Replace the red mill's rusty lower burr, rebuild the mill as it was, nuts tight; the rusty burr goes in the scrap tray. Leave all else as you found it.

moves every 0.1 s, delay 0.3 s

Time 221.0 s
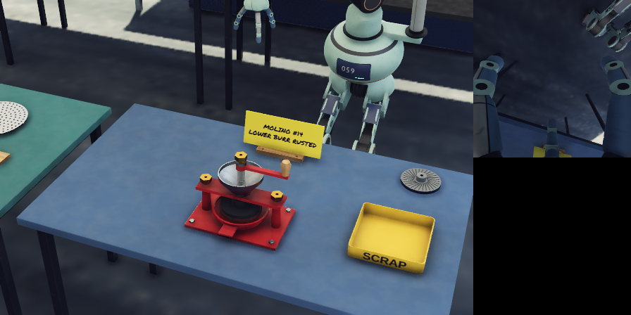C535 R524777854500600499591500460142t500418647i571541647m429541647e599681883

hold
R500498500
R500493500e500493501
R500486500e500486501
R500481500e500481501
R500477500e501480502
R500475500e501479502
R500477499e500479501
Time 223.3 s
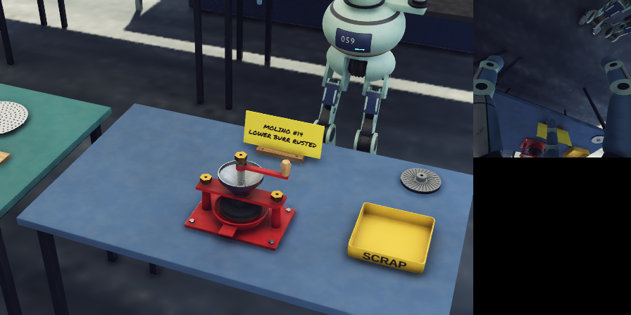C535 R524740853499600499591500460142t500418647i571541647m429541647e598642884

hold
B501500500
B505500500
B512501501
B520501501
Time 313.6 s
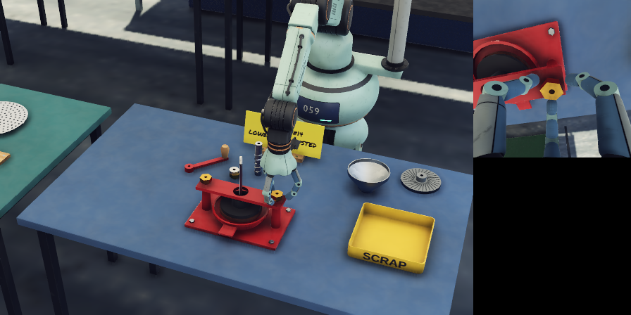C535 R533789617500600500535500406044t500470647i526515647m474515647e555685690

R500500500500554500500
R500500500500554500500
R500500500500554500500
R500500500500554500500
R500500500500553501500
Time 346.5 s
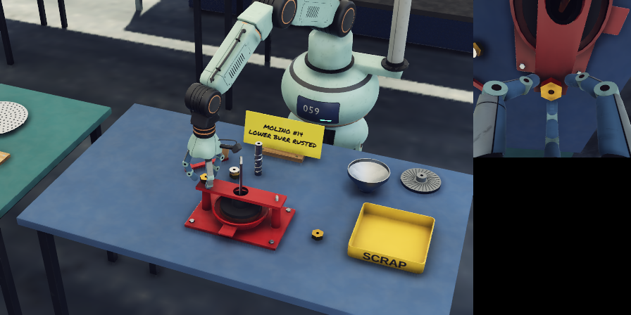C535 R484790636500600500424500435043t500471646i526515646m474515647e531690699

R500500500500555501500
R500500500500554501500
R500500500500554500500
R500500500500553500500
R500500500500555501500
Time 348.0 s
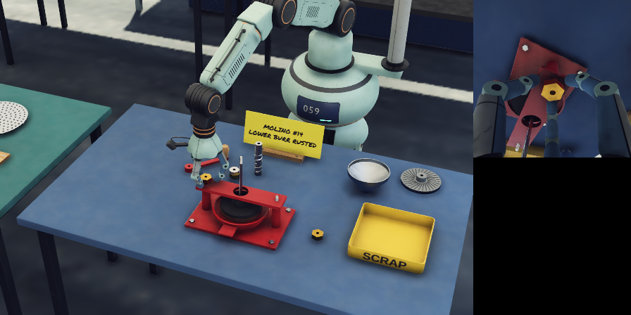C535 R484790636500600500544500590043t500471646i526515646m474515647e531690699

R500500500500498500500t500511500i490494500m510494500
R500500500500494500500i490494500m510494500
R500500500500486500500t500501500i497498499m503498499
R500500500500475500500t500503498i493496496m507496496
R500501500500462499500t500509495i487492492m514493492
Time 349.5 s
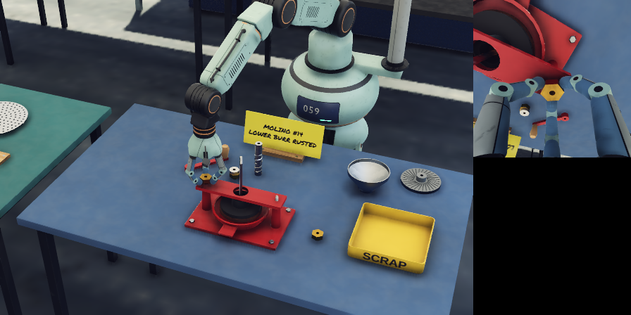C535 R484790636500600500406500534027t500479646i518510646m481510646e531690699

R499499500500445499500
R499499499500446500500
R500499499500447500500
R500499500500446500500
R499499500500445500500
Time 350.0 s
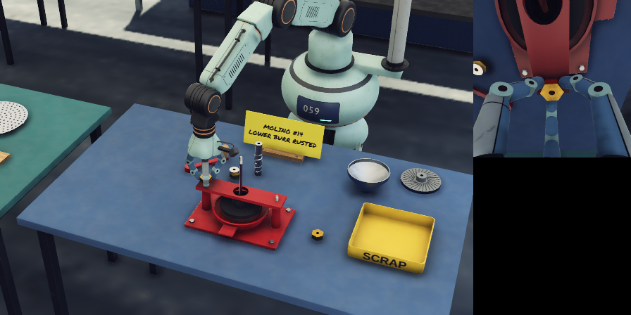C535 R484790636500600500422500438027t500478646i519510646m481510646e531690699

R499499499500445500500
R499499499500446499500
R499499499500446499500
R500499499500447500500
R500499499500446500500m514493493
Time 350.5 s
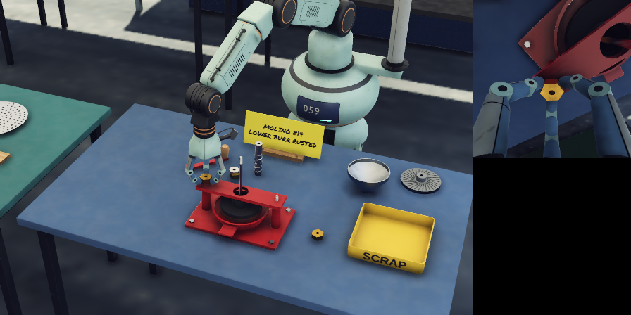C535 R484790636500600500511500401027t500478646i519509646m481510646e531690699

R500499499500446500500
R500499499500446500500
R500499499500446500500
R500499499500447499500i485494493m513492493
R500499499500446499500
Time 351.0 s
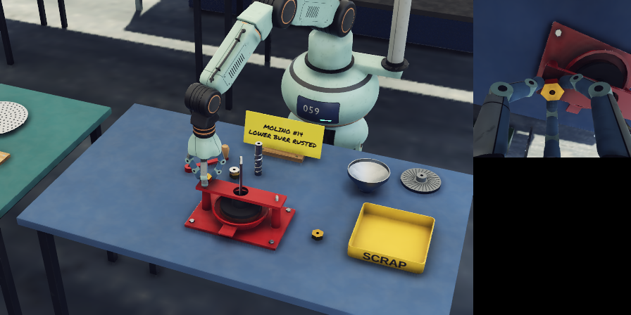C535 R484790636500600500590500457027t500478646i519510646m482510646e531690699

R500499499500446500500
R500499500499450500500
R500499500499468500500
R500499499500488500500
hold
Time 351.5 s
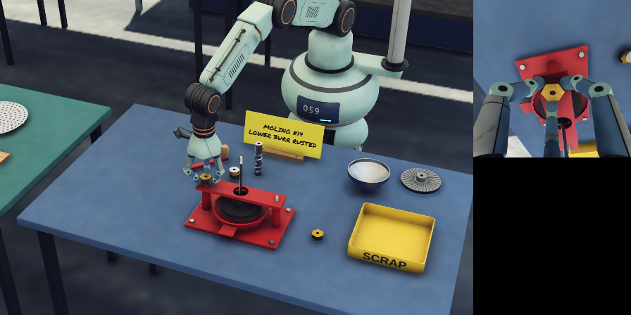C535 R484790636500600500585500552027t500479645i519511646m481510646e531691699

hold
R501499500500502500500t500508497i490494496m511494495
R500499500500506500500t500503499i496498499m504498499
R500499500500515500500t500499500i501501500m499501500
R500499500500525500500t500497500i502502500m497501500
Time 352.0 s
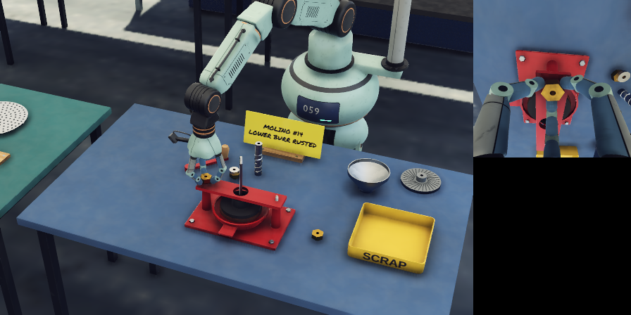C535 R484790636500600500574500568027t500479645i519511646m481510646e531690699

R500500500500538500500t500495500i504503500m495502500
R500500500500548500500t500493501i504504500m494503500
R500501500500552500500i504503500
R500500500500554500500
R501500500500554500500m499501500
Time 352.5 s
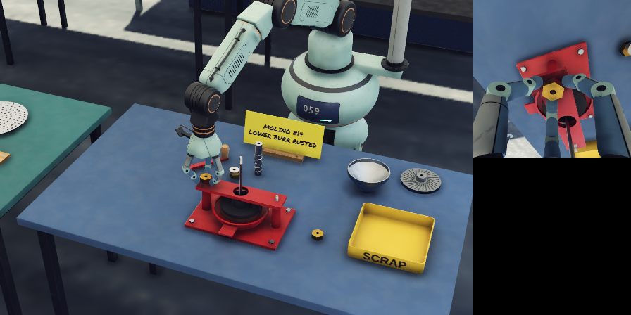C535 R484789636500600500596500527035t500475646i523513646m478513646e531690699

R500500500500555501500
R500500500500554501500
R500500500500554500500
R500500500500554500500
R500500500500553500500
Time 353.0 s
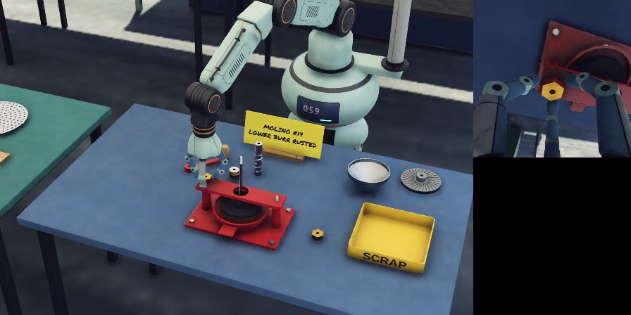C535 R484789636500600500574500433044t500471647i526515646m474515646e531690699

R500500500500554500500
R500500500500554500500
R500500500500554500500
R500500500500553500500
R500500500500554500500
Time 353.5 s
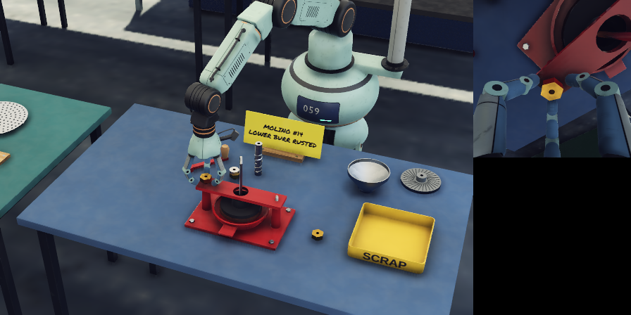C535 R484789636500600500482500402044t500471647i526515646m474515646e531690699

R500500500500554501500
R500500500500553501500
R500500500500554500500
R500500500500554500500
R500500500500554500500
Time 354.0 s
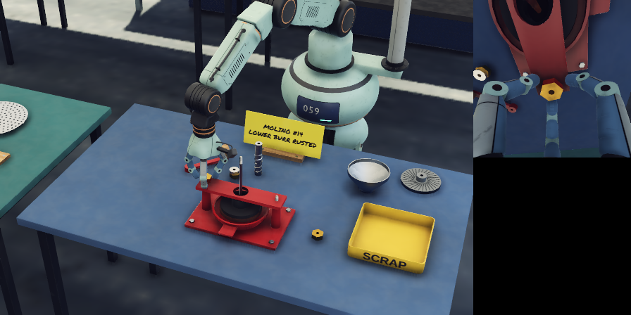C535 R484790636500600500407500463044t500471647i526515646m474515646e531690699

R500500500500554500500
R500500500500554501500
R500500500500554501500
R500500500500554500500
R500500500500554500500
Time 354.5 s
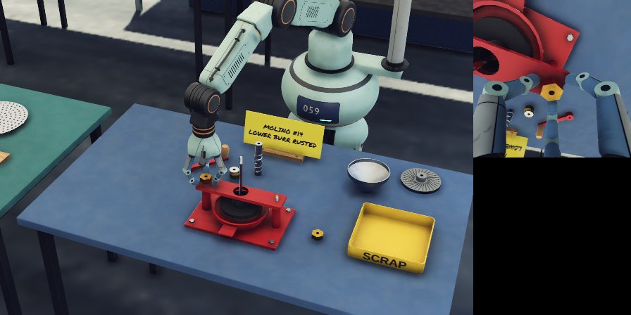C535 R484789636500600500420500559044t500471647i526515646m474515646e530690699

R500500500500553501500
R500500500500554501500
R500500500500550500500
R500500500500531500500
R500500500500511500500
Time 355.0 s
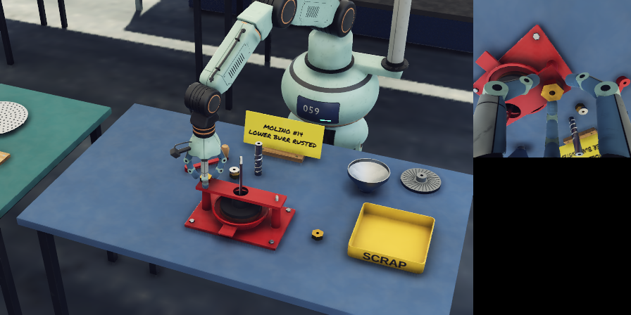C535 R484790636500600500508500600044t500471647i526515646m474515646e531690699

hold
hold
R500500500500498500500t500512500i490494500m510494500
R500500500500495500500
R500499500500486500500i490494500m510494500
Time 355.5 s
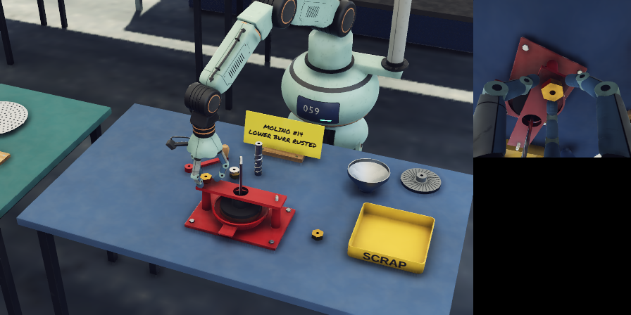C535 R484789636500600500544500590044t500471647i526515646m474515646e531690699

R500499500500475500500t500502498i497498498m503498498
R500500500500461500500t500506496i492494495m510495495
R500500500500451500500t500511494i486490491m516492491
R500499500500447500500t500512495
R500499500500446500500t500512495
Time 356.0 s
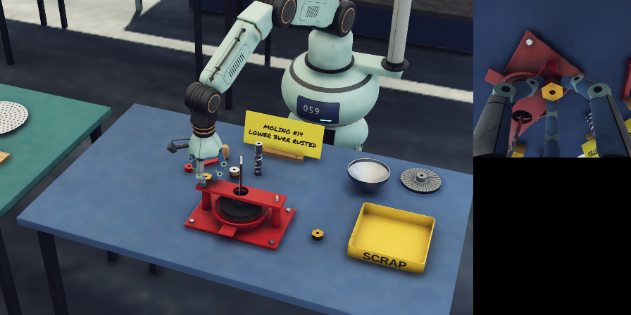C535 R484789636500600500518500598029t500478647i519512647m479511647e531690699

R500499500500445500500
R500499500500446499500
R500499500500446499500
R499499500500446500500
R500499500500446500500
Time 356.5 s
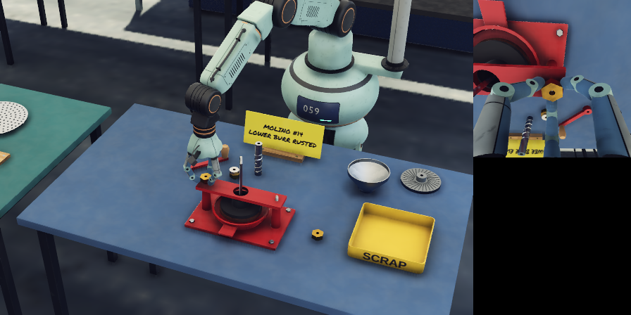C535 R484790636500600500427500568027t500479646i518512646m481511646e531690699

R500499500500445500500
R499499500500446499500
R499499500500446499500
R499499500500446500500
R500499500500446500500
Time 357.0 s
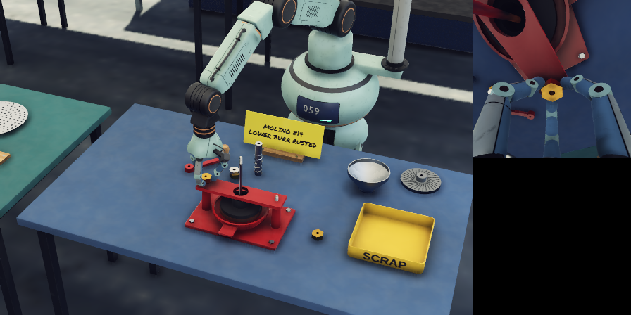C535 R484790636500600500403500474027t500479646i518512646m481511646e531690699

R500499500500445500500
R499499500500445500500i488490493
R499499500500446500500
R500499500500446500500
R500499500500446499500
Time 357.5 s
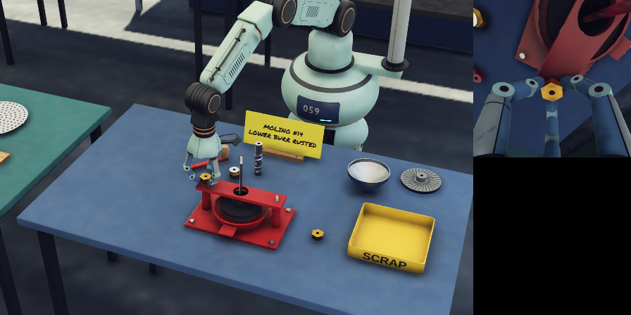C535 R484789636500600500471500404027t500479646i519511646m481511646e531690699

R500499500500446499500
R500499500500446500500
R500499500500446500500
R500499500500446500500
R500499500500445500500
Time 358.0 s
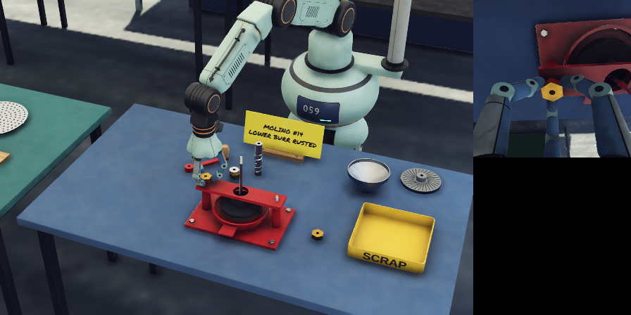C535 R484789636500600500566500424027t500479646i519511646m482511646e531690700

R500499500500447500500m513491493
R500499500500446499500
R499499500500445499500
R499499500500449500500
R500499500500469500500
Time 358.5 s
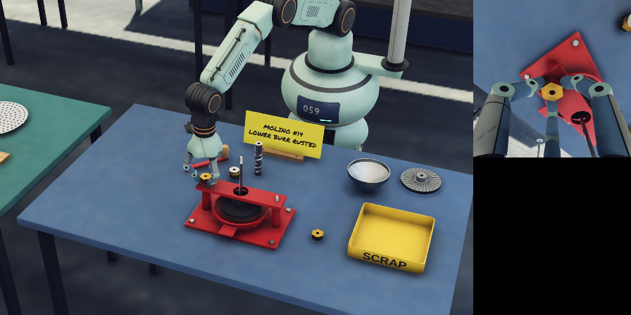C535 R484789636500600500599500515027t500479646i519511646m481511646e531690699

hold
hold
hold
R500499500500502500500t500506498i493495497m507495497
R500499500500505500500t500501500i499500500m501500500
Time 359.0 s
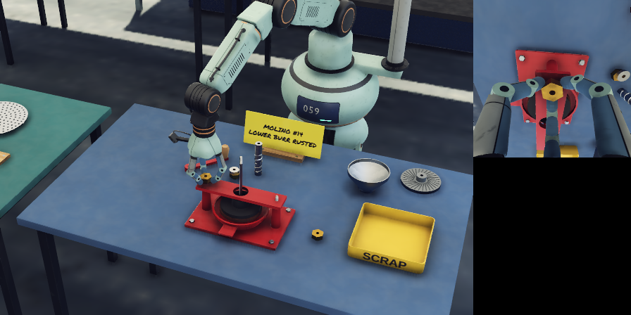C535 R484789636500600500574500568027t500479646i519511646m481511646e531690699

R500499500500514500500t500498500i502501500m498501500
R500499500500525500500t500496500i503502500m496502500
R500500500500538500500t500492500i506503500m494502500
R500500500500548500500i505503500m494502500
R500500500500553501500m496502500
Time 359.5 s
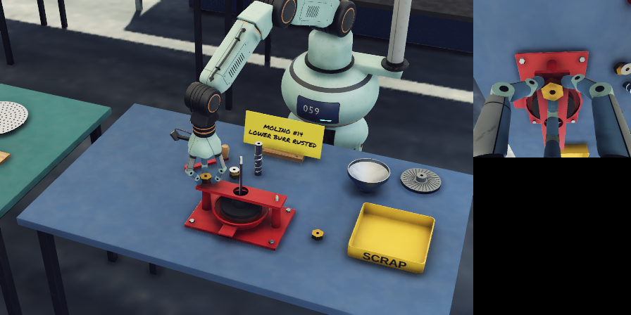C535 R484789636500600500583500555031t500477647i521512646m480513646e531690699

R500500500500555501500
R500500500500554500500
R500500500500554500500
R500500500500555500500
R500500500500554500500
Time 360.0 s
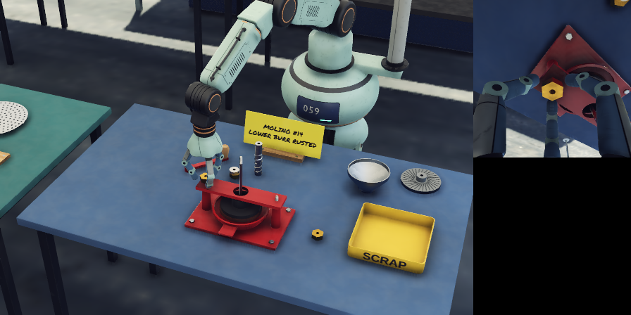C535 R484789636500600500595500468044t500470647i526515646m474515646e531690700

R500500500500554500500
R500500500500553500500
R500500500500554500500
R500500500500555500500
R500500500500554500500
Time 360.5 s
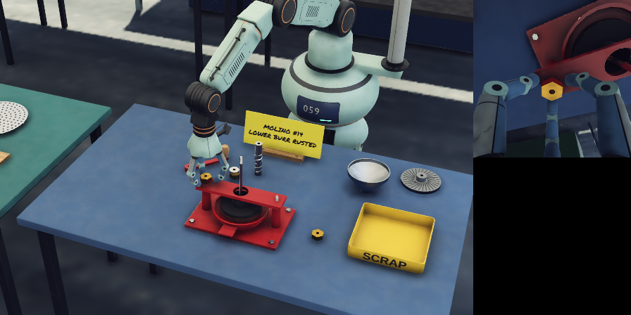C535 R484789636500600500523500403044t500470647i526515646m474515646e531690700

R500500500500554500500
R500500500500553501500
R500500500500553501500
R500500500500554500500
R500500500500554500500
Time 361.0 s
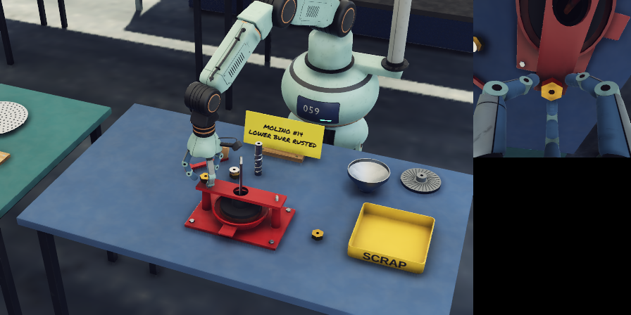C535 R484789636500600500429500430044t500470647i526515646m474515646e531690700

R500500500500554500500
R500500500500555500500
R500500500500554501500
R500500500500554501500
R500500500500553500500
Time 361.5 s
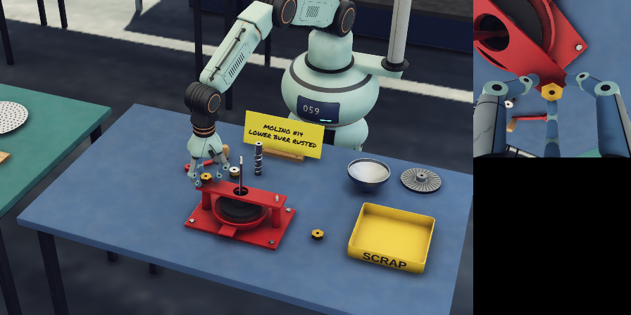C535 R484789636500600500403500523044t500470647i526515646m474515646e531690699

R500500500500554500500
R500500500500554501500
R500500500500554501500
R500500500500554500500
R500500500500551500500
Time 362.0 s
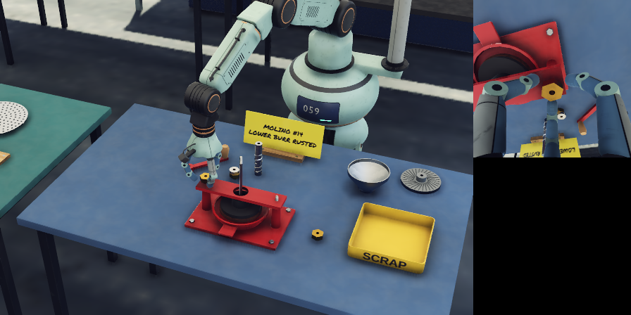C535 R484789636500600500468500595044t500470647i526515646m474515646e531690699

R500500500500531500500
R500500500500510500500
hold
hold
R500500500500498500500t500512500i490494500m510494500
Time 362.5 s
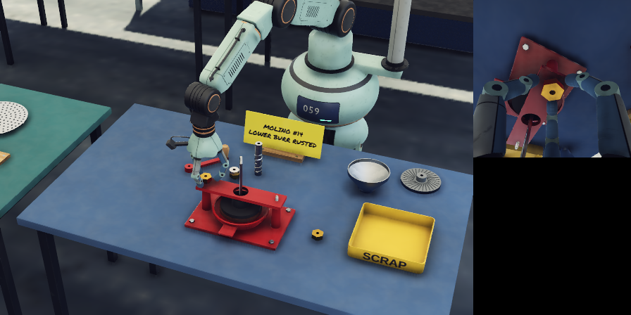C535 R484789636500600500544500590044t500470647i526515646m474515646e531690700

R500500500500495500500
R500500500500486500500t500511500i490494500m510494500
R500500500500475500500t500500499i496497500m501500500
R500500500500462500500t500506497i495496497m507497497
R500500500500452500500t500511494i489492493m514494493
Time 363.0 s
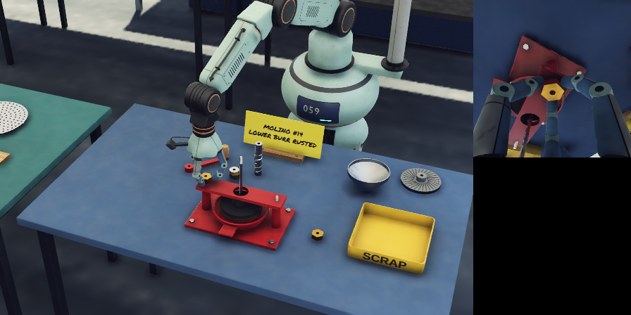C535 R484789636500600500539500592029t500478648i519511647m480511647e531690700

R500500500500446500500t500514494i487491492m517493492
R500500500500446500500t500514494i485490491m518493491
R499499500500445500500m518492491
R499499500500446499500
R499499500500446499500i485489492m518493492
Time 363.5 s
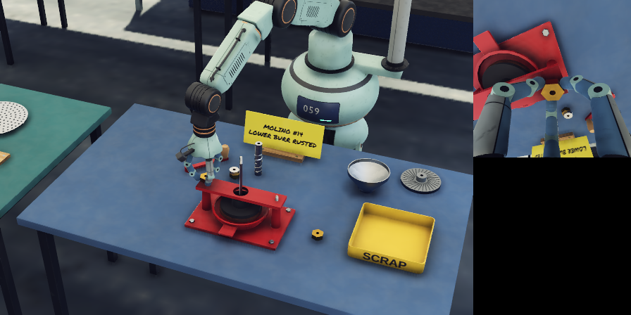C535 R484789636500600500460500591027t500479646i518511646m480510646e531690699

R499499500500446500500
R499499500500446500500
R499499500500446500500
R499499500500446499500
R499499499500446499500
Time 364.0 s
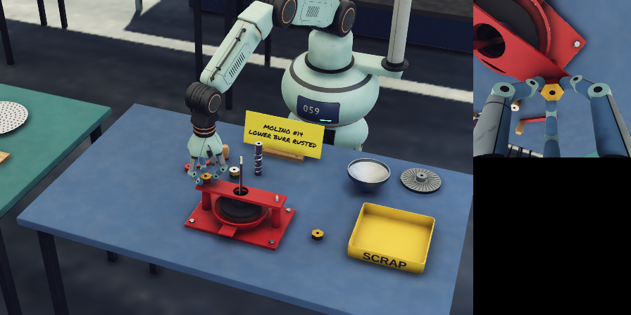C535 R484789636500600500401500515027t500479646i518511646m480510646e531690699

R499499499500446500500
R499499499499446500500
R499499499500447500500
R499499499500446500500m518495492
R500499499500446500500
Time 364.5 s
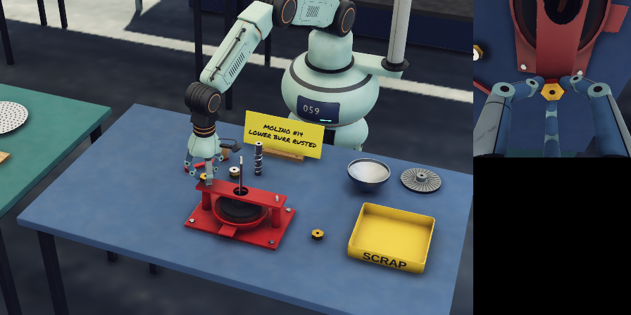C535 R484789637500600500435500424027t500479647i519511646m481510646e531690700

R500499499500446500500
R500499499500445499500
R500499499500446499500
R500499499500446500500
R500499500500446500500
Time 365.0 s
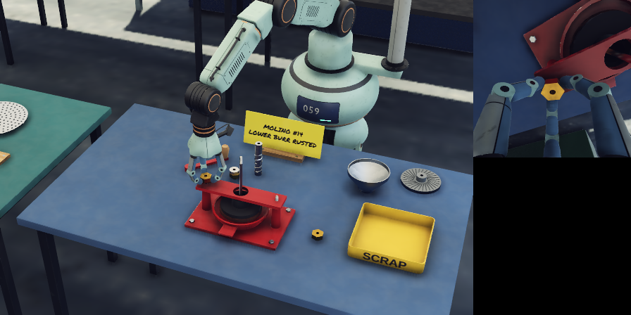C535 R484789637500600500530500405027t500479647i519510646m482510646e531690700

R501500500500446500500
R501500500500446500500
R500499500500446500500m516493492
R500499500500447499500
R500499500500447499500
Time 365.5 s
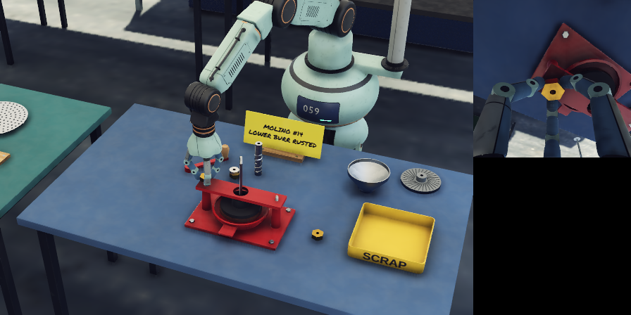C535 R484789636500600500597500476027t500479646i519510647m482511646e531690700

R500500500500450500500
R500500500500467500500
hold
Rt500509497i488492494m512495495
hold
